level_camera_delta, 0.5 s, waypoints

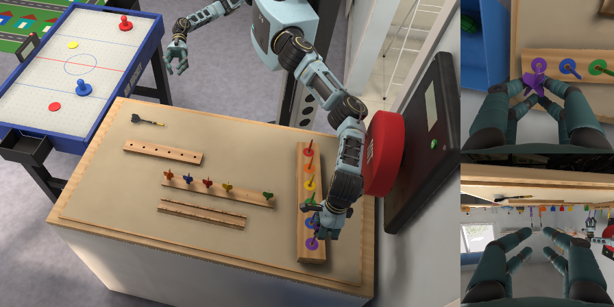R -228 1021 1159, -7 18 -98, 100 0 -7, 15, tips 18 -16 131, 19 16 131, -19 16 131, -19 -16 131. L 268 996 441, -5 99 -9, 9 9 99, 0, tips 19 5 129, 19 -10 131, -19 -4 130, -19 5 130. Base. Camera 1142, 0 81 58, 100 0 0

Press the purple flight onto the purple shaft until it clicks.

R500500499500500500501t500500500i500500500m500500500r500500500 L489507481501642497500t500469477i500545459m500541458r500459459 B500500500
